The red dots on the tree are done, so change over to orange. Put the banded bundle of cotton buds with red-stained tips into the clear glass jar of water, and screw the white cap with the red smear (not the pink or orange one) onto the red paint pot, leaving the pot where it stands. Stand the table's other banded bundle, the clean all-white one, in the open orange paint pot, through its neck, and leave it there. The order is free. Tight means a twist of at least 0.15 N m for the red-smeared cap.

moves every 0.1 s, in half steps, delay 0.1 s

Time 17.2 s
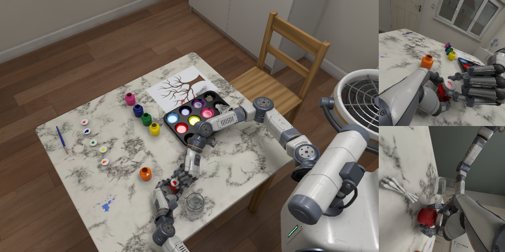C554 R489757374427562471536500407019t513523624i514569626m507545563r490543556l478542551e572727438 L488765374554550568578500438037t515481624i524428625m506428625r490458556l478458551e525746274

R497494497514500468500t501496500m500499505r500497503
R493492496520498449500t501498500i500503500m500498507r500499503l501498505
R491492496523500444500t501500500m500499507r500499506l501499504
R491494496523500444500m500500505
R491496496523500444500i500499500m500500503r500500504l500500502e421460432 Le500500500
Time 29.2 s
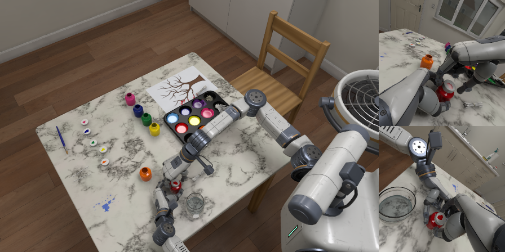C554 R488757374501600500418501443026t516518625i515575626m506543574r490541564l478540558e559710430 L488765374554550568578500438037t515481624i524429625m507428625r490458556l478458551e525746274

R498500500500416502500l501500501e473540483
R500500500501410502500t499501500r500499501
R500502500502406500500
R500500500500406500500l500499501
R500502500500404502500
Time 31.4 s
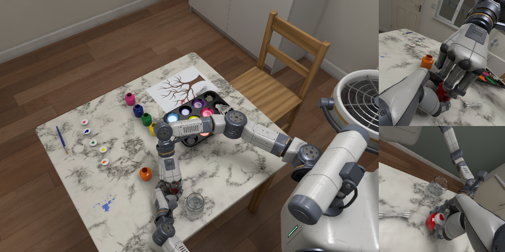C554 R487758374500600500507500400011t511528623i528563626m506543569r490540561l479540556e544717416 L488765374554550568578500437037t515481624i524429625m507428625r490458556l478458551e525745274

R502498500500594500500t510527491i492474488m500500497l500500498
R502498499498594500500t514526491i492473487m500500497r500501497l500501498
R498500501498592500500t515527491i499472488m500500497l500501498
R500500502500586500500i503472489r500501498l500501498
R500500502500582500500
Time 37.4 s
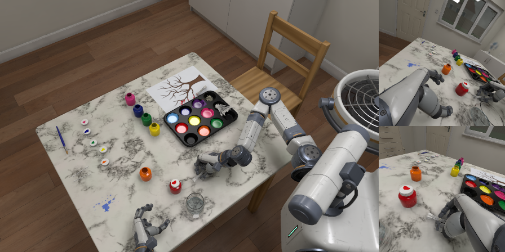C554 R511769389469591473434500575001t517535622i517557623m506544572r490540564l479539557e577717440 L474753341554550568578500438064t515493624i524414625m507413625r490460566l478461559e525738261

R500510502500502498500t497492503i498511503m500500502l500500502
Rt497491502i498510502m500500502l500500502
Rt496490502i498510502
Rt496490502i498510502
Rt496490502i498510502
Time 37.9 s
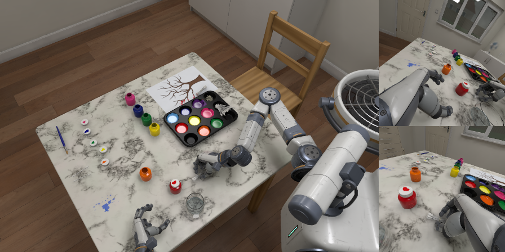C554 R511769389468591473435499576008t516531624i515564625m506544575r490540566l478539560e577717440 L474753341554550568578500438064t515493624i524414625m507413625r490460566l478461559e525738261

Rt497500501i499500501
R501512502t498503500i500496500
R499510504t499504500i501495500
Rt499506500i501493500
R500512502i501494500
Rt498506500i500494500
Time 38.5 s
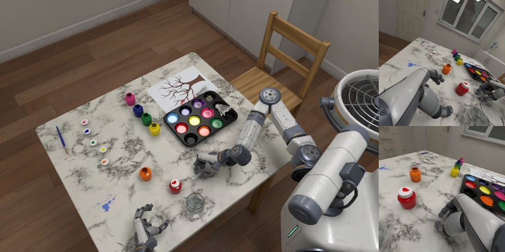C554 R511769389468591473435500576003t517533625i516558626m506544575r490540566l478539560e578717440 L474753341554550568578500438064t515493624i524414625m507413625r490460566l478461559e525738261

Rt498507499i500493499
Rt498506499i500497500
Rt499507498i501494498m500500499l500500499
Rt499512496i502491496m500500497r500501498l501500498
R500510502t499515495i502488495r500500497l501500497
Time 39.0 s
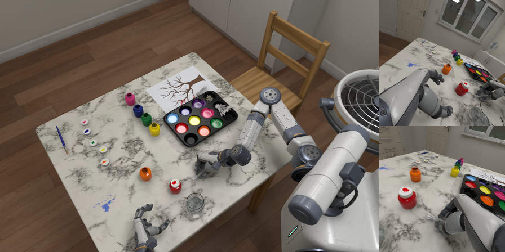C554 R511769389469591473435500576000t517534625i516554626m506544574r490540565l478539559e578717440 L474753341554550568578500438064t515493624i524414625m507413625r490460566l478461559e525738261

R500506502m500500497r500500497
R499500504t499515495m500500497r500500497l501501497
R499492504m500500497r500500497
R500478502i502488496m500500497r500500497l501501498
R500468500t501510497i502491497m500500497r500500497l500500498
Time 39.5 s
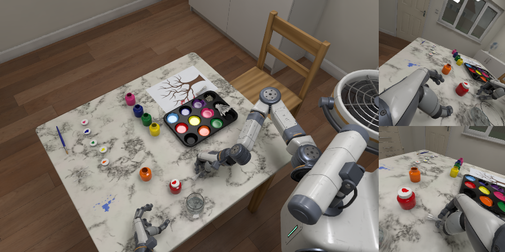C554 R511767390469591473435500576000t515536625i516555626m506544569r490540561l479540555e578716440 L474753341554550568578500438064t515493624i524414625m507413625r490460566l478461559e525738261

R500466500t501507498i501494498m500500497l500500498
R500472500i501493498r500501499l500501499
R500482500r499502500l500501500
hold
R500500500
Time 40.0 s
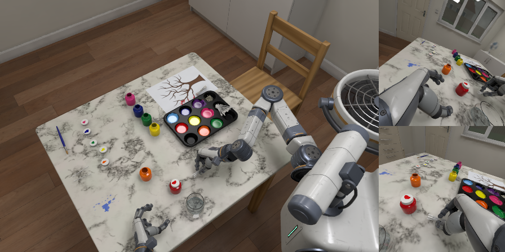C554 R511761390469591474435500576000t516536625i516556626m506544566r490542559l479541554e578714441 L474753341554550568578500438064t515493624i524414625m507413625r490460566l478461559e525738261

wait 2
R498498500502498500500
R490484498508492502500
R481466495518484504500
R467440492534472506500e474466488
R455422490548460507500
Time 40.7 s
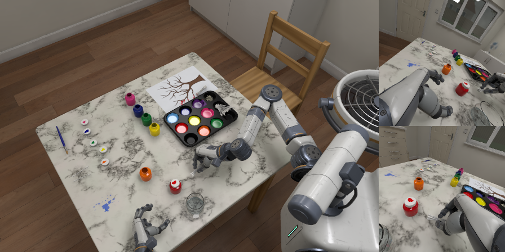C554 R506754389470594483426488567000t516536625i516556626m506544566r490542559l479541554e575710439 L474753341554550568578500438064t515493624i524414625m507413625r490460566l478461559e525738261

R449430490553454508500t502507498m500500501
R447452490555452509500i501492497
R445476491557452509500t502508498i502491497
R445492491555452511500t501510497i502490496m500501499r500501499l500500499
R446502494555452511500t501511497i502489496m500501497r500501498e486494491
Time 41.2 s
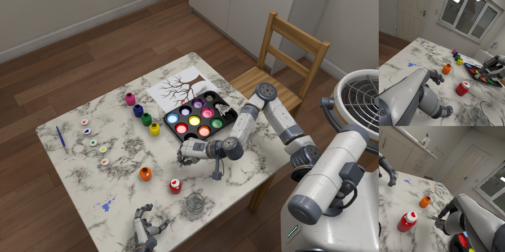C554 R491742388463591517409460514000t517535625i517555626m506544567r490542559l478541553e568705435 L474753341554550568578500438064t515493624i524414625m507413625r490460566l478461559e525738261

R446504494555452511500t501512496i502488496l500501498
R446504494557452509500t501514496i502487496m500500498r500501498
R446508494555452509500i502487495
R446508494555450511500t501513496m500500499
R448508496555450509500r500500499
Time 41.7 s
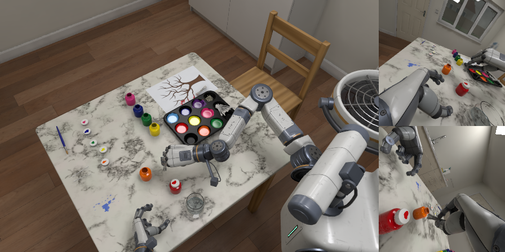C554 R476742387442571540420462453000t517536625i517555626m506545564r490543556l478542551e564704433 L474753341554550568578500438064t515493624i524414625m507413625r490460566l478461559e525738261

R447506498555452509500e492488492
R447506498555452511500e490482489
R449510498553452510500
R457512500546458507500
R469514501534470506500
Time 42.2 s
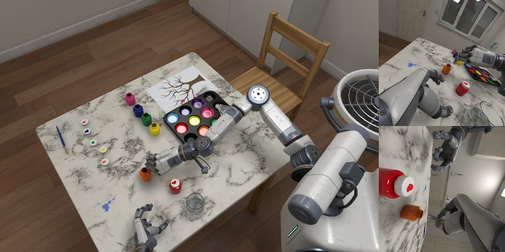C554 R461743387420546539452492412000t517536625i517555626m506545563r490543556l478542551e560701429 L474753341554550568578500438064t515493624i524414625m507413625r490460566l478461559e525738261

R482516500519482505500
R492516500508492500500
R498508500502498500500t501510497i500491497
R500502500t501507498i500494498m500500501r500500501
Rm500499502r500499502l501499501
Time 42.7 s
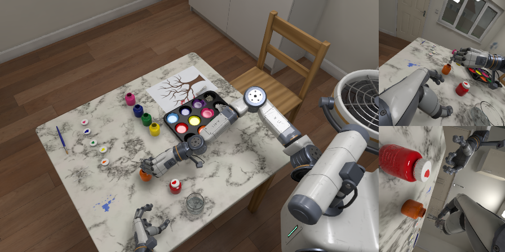C554 R458746386416540536460500408000t517536625i516555626m506545563r490543556l478542551e559702428 L474753341554550568578500438064t515493624i524414625m507413625r490460566l478461559e525738261

Rt501506498m500499503l501499502
Rt500506498r500499502
hold
hold
hold
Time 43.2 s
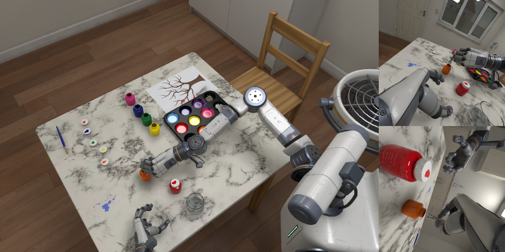C554 R458746387416540536460500408000t517535625i516555626m506544566r490542559l479541553e559702428 L474753341554550568578500438064t515493624i524414625m507413625r490460566l478461559e525738261

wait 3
R502504499
R504506499
R504510499
R504512499
R502516499
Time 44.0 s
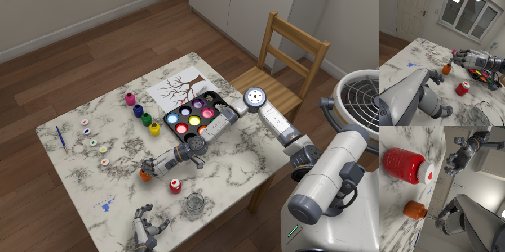C554 R459748386416540537460500408000t517535625i516555626m506544566r490542559l479541553e559704429 L474753341554550568578500438064t515493624i524414625m507413625r490460566l478461559e525738261

R502518499
R500518500
R500520500
R500518500
R500518500
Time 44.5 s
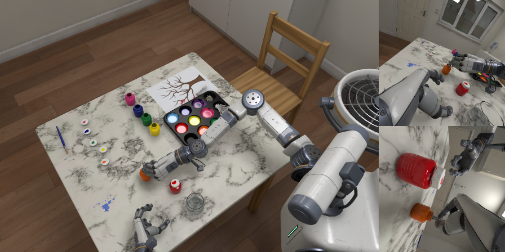C554 R459753386416540537460500408000t517535625i516555626m506544566r490542559l479541553e558708429 L474753341554550568578500438064t515493624i524414625m507413625r490460566l478461559e525738261

R500516500
R500514500
hold
hold
hold
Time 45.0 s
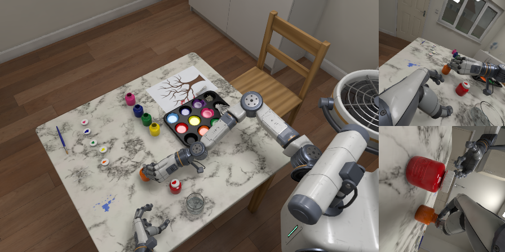C554 R459755386416540537460500408000t517535625i516555626m506544566r490542559l479541553e558710429 L474753341554550568578500438064t515493624i524414625m507413625r490460566l478461559e525738261

Rt500505499i501494499
Rt500502500i500498500
Rt500499500i500501500
Rt501497500i500503499
Rt500495499i499505499
Rt500483499i499520499m500499503r500499503l500500502
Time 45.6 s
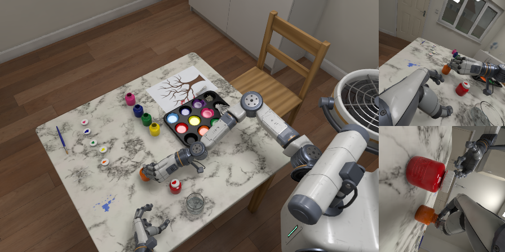C554 R459755386416540537460500408002t516533625i516557626m506544566r490542559l479541553e558710429 L474753341554550568578500438064t515493624i524414625m507413625r490460566l478461559e525738261

Rt499478499m500499505r500499505l500500503
Rt499488500i500513500m500500505
Rt499497500i500503500m500501505r500500504
Rt500503500l500500502
Rm500500502
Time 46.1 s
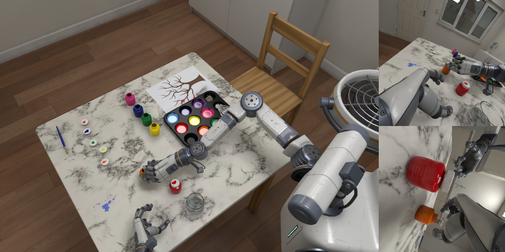C554 R459755386416540537460500408028t515516624i515576626m506544573r490541565l478541556e558710429 L474753341554550568578500438064t515493624i524414625m507413625r490460566l478461559e525738261

R500498500
R500496500l500499501
R500492500
R500484500
R504472501l501499501
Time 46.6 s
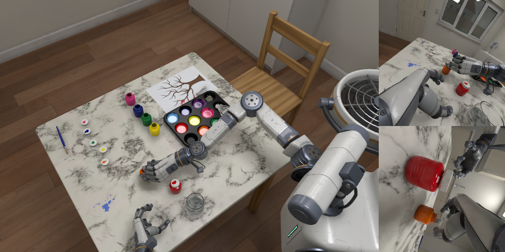C554 R459754386416540537460500408027t516518624i515575626m506544574r490541565l478540558e558709429 L474753341554550568578500438064t515493624i524414625m507413625r490460566l478461559e525738261

R511462505t499500500
R521460523497510497500
R530464546491520496500
R537480572482532496500
R538494593477544495500e551502528
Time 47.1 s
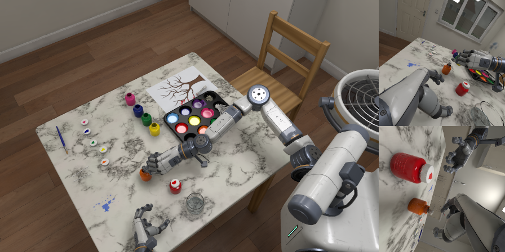C554 R465745393421544542451496413027t515518624i515575626m506544574r490541566l479539559e567703434 L474753341554550568578500438064t515493624i524414625m507413625r490460566l478461559e525738261

R539500604475550494500e549506526
R539502604475550494500e548510523
R539502606475550494500e546514521
R537502607475550492500e541520518
R537502605475550492500e538518515
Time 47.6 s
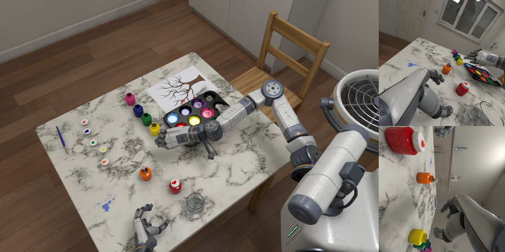C554 R477746422448560560417482447027t515518624i515575626m506544574r490541566l479539559e580706440 L474753341554550568578500438064t515493624i524414625m507413625r490460566l478461559e525738261

R539504608475550494500e531508509
R538500610477550495500
R538500610475550494500
R537502607475550494500
R538502610475550492500
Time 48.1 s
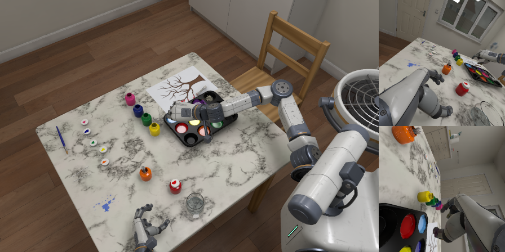C554 R489747452481578560402480495027t515518624i515575626m506544574r490541566l479539559e587708442 L474753341554550568578500438064t515493624i524414625m507413625r490460566l478461559e525738261

R536502609477550493500
R537504607477548495500
R536508603479544495500e489490495
R533514596481538495500
R528520584486530497500
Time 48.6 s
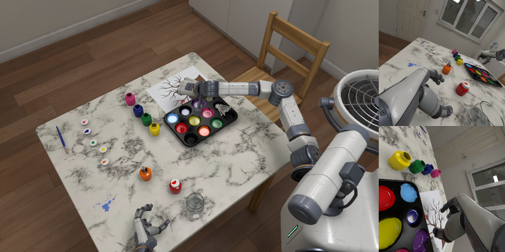C554 R501749480510590543410490541027t515518624i515575626m506544574r490541566l479539559e585707442 L474753341554550568578500438064t515493624i524414625m507413625r490460566l478461559e525738261

R529528579488526497500
R528530574488524497500
R524528571490522498500
R519522558492518498500
R514514538496512499500
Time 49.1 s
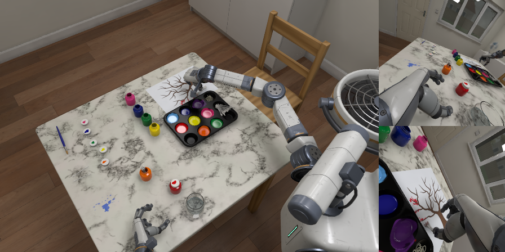C554 R509757500521594528422499562027t515518624i515575626m506544574r490541566l479539559e576709439 L474753341554550568578500438064t515493624i524414625m507413625r490460566l478461559e525738261

R506506520
hold
R500500500
R500500500500500500500
hold
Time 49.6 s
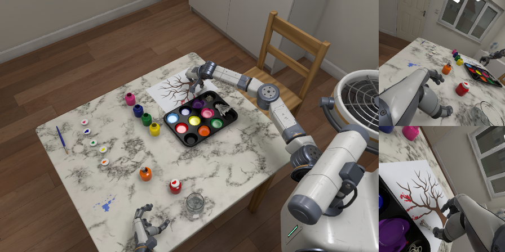C554 R510758503522594526424500565027t515518624i515575626m506544574r490541566l479539559e574710439 L474753341554550568578500438064t515493624i524414625m507413625r490460566l478461559e525738261

R500500500
R502502500
R505512503
R511526507500498500500
R516538510500496500500
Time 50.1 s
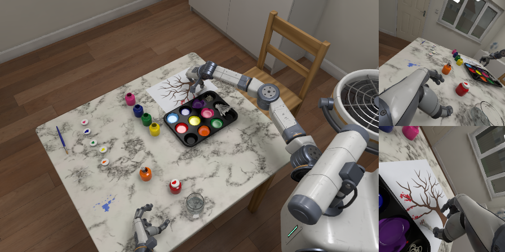C554 R511760504522594526424500565027t515518624i515575626m506544574r490541566l479539559e575711439 L474753341554550568578500438064t515493624i524414625m507413625r490460566l478461559e525738261

R519544508500496500500
R511538505
R505528503
R500520500
R500518500
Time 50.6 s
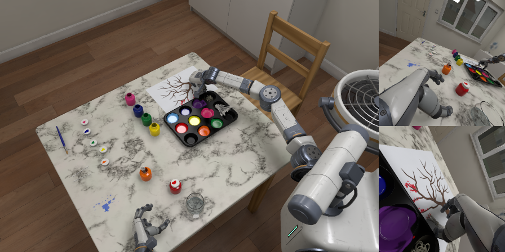C554 R514769506521594527422500563025t513520624i515575626m506544574r490541566l479539559e577714440 L474753341554550568578500438064t515493624i524414625m507413625r490460566l478461559e525738261

R502514500t503498501
hold
Rt504498501
hold
Rt505497500
R502512500t503504500i500495500
R502506499
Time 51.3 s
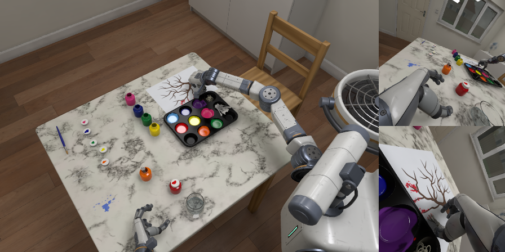C554 R513769506521594527422499563025t513520624i514575625m506544574r490541566l479539559e577714440 L474753341554550568578500438064t515493624i524414625m507413625r490460566l478461559e525738261

R503502497t502505500e504492501
R505502497t502505500i501494500
R505502495i501494500
R505504495t501504500i500494500
R505506495t501504500i500494500
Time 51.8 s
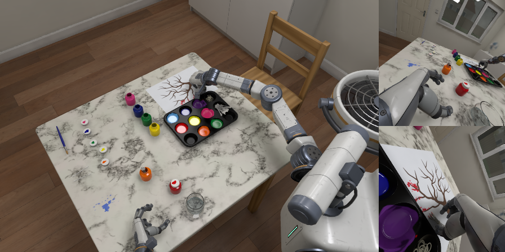C554 R514769504521594527422499563015t514526624i515569626m506543574r490541566l479539559e579713441 L474753341554550568578500438064t515493624i524414625m507413625r490460566l478461559e525738261

Rt501503500i501493499
R504508499t501503500i501492499
Rt501504500
Ri500495500
Rt501504500i500495500
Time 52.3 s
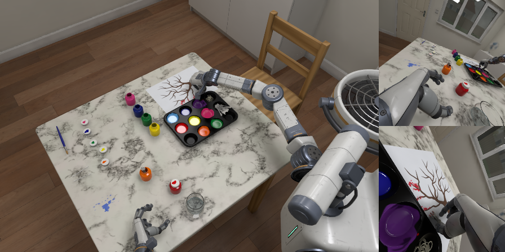C554 R515769504521594527422499563007t514530624i515561625m506543574r490541566l479539559e580713441 L474753341554550568578500438064t515493624i524414625m507413625r490460566l478461559e525738261

Rt501505500
Rt501504500i501494500
R504508501t501504500i501493500
Rt500504500i501492499
R504508501499500498500t500504500i501492499
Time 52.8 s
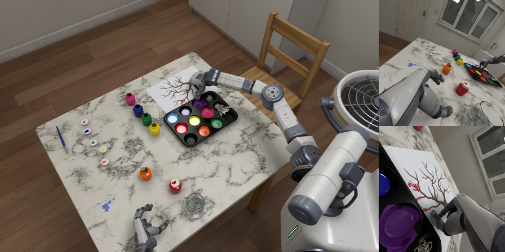C554 R514769504521594527422499563000t515536624i516558627m506543574r490541566l479539559e580713441 L474753341554550568578500438064t515493624i524414625m507413625r490460566l478461559e525738261

Rt500503499i501492498
Rt501507497i502488496m500500498r500500498l500500498
Rt502511496i503484494m500500497r500500497
Rm500500497l501500497
R504504499t501512496m500500497r500500497
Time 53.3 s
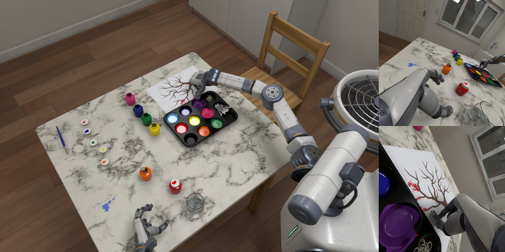C554 R514769504521594527422499563000t515536624i516555626m506544571r490541563l479539557e580713441 L474753341554550568578500438064t515493624i524414625m507413625r490460566l478461559e525738261

R504502499i502486495m500500497r500500497l501501498
R502498500m500500497l500500498
R502492500m500500497r500500497l500500498
R500480500t502509497i502489496m500500497l500500498
R500472500t502506499i501493498m500500497r500501497l500501498
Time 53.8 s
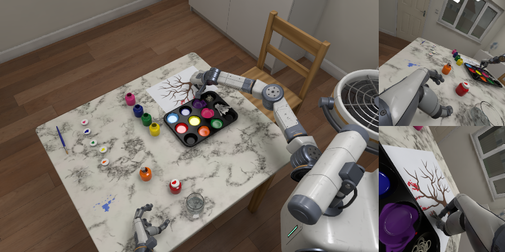C554 R515767504521594527422500563000t514536624i516555626m506544567r490540559l479539554e580712441 L474753341554550568578500438064t515493624i524414625m507413625r490460566l478461559e525738261

R500468500m500501498r499501499
R500468500t501507498m500501500l500501500
R500476500m500500501
Rr500501501l500500501
hold
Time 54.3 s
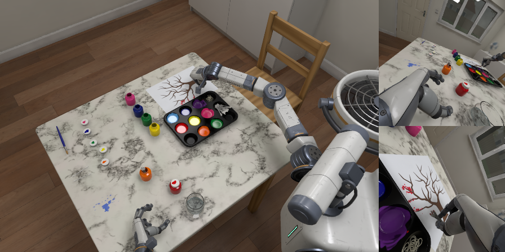C554 R515760504522594527422500563000t515536624i516556626m507544566r490542559l478541553e581711441 L474753341554550568578500438064t515493624i524414625m507413625r490460566l478461559e525738261

hold
R500494484503492503500
R498490463508482508500
R500484440512472511500
R499480426515464514500t501508498i501491497m500500501
R500476412519458517500t502510497i502489496m500500499r500500499l500500499
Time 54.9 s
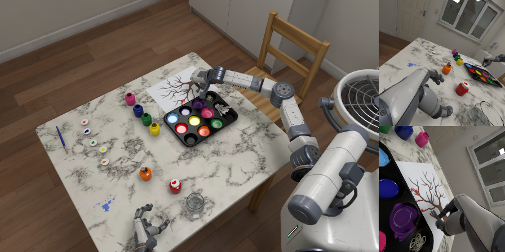C554 R514758495511593536414491549000t515536624i516556626m507544566r490542559l478540554e596714444 L474753341554550568578500438064t515493624i524414625m507413625r490460566l478461559e525738261

R500472395520450521500t502511497i502488496m500501498r500500498l500501498
R500474387522444521500t502512496i502488496r500501498
R501478381523442524500t501514496i502487496m500501498r500501498
R501484381523444524500e568540481
R501490383524444522500t501512496i502486495l500500499e554538480
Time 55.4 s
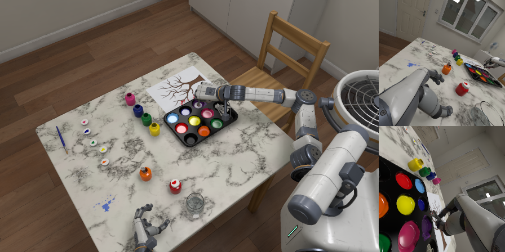C554 R512750466471581550406467500000t515536624i516556627m507545564r490543557l478541552e618725441 L474753341554550568578500438064t515493624i524414625m507413625r490460566l478461559e525738261

R501492381524442522500m500500499e546528480
R502492385524444522500e539514482
R501490383523442524500e527496488
R498492385523442524500e519480496
R498494393522446521500e503462505
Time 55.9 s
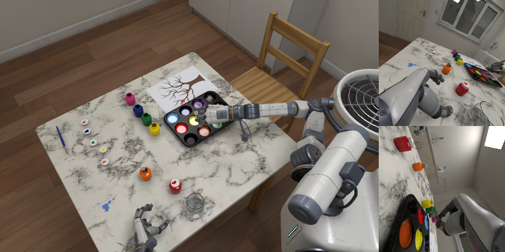C554 R511746434431560540429455445000t515536624i516555626m507545563r490543556l478541551e627727437 L474753341554550568578500438064t515493624i524414625m507413625r490460566l478461559e525738261

R497494407518454519500
R497494417517458516500
R497494415517456516500
R497494399520448519500t502509497i501491497
R495492390524444522500t503510497i502490497
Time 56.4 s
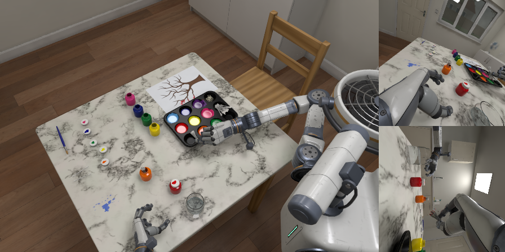C554 R510743408410540514469459414000t515536624i516555626m507545563r490543556l478541551e620715441 L474753341554550568578500438064t515493624i524414625m507413625r490460566l478461559e525738261

R495492390523444524500t503512496i502489496
R495488390523444524500t502514496i502487496
R495486390524444522500
R494486392524444522500i502487495
R493486390524444522500t501512496i502485495e398530499
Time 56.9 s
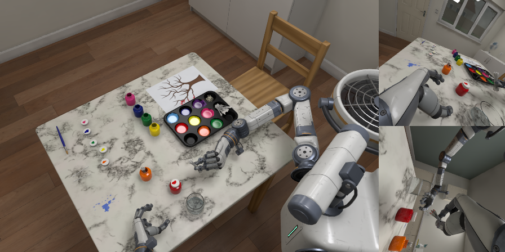C554 R508739376407522471525479405000t516537624i516556627m507545563r490543556l478541551e600721444 L474753341554550568578500438064t515493624i524414625m507413625r490460566l478461559e525738261

R492488404522450520500e399516491
R493496424517462516500e417506487
R495506450512474511500t501510497i502488496
R498510475505488505500t501509497i502489496r500500499
R499508494501496502500t501505498i501493497m500500501r499500500l501500501
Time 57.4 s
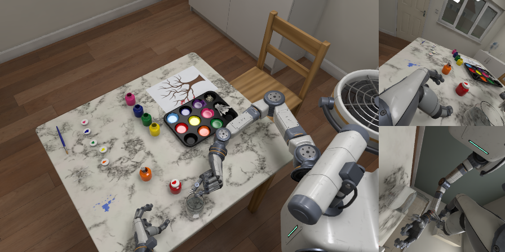C554 R506738354420516442559500419000t516536624i516556627m507545563r490543556l478541551e581723441 L474753341554550568578500438064t515493624i524414625m507413625r490460566l478461559e525738261

R500504500t501506498i501493498m500499502r500499501
Rt501507498m500499503r500499502l501499502
Rr500499502
hold
R500504500
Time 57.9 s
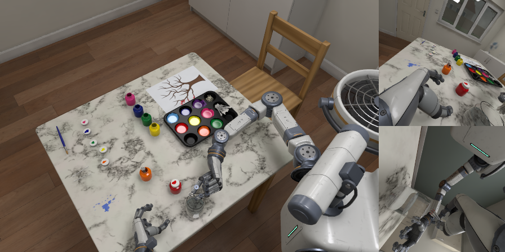C554 R506739353421516441560500420000t516536624i516556627m507544565r490542558l478540553e581723441 L474753341554550568578500438064t515493624i524414625m507413625r490460566l478461559e525738261

R498514501
R498524501
R498530501
R498530500
R500528500
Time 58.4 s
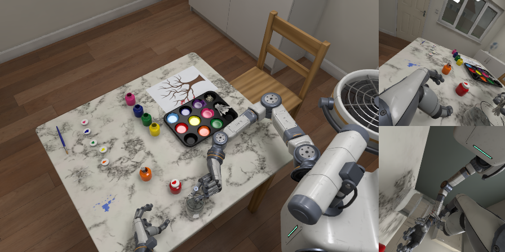C554 R506744354421516441560500420000t516536624i516556627m507544566r490542558l478540553e581726441 L474753341554550568578500438064t515493624i524414625m507413625r490460566l478461559e525738261

R500520500
R500510500
hold
hold
hold
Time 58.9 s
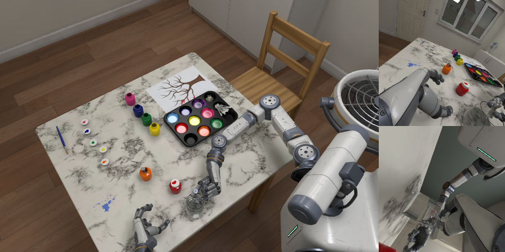C554 R506748354421516441560500420000t516536624i516556627m507544566r490542558l478540553e581727441 L474753341554550568578500438064t515493624i524414625m507413625r490460566l478461559e525738261

Rt500503499i500496499m500500501
R500498500t500501500i500499500m500500499
Rt500498500i500502500m500500499
Rt500496500i499504500m500500499
Rt500489500i499513499m500500503r500500502l500500502
Rt500488499i499516498m500499506r500500503l500500503
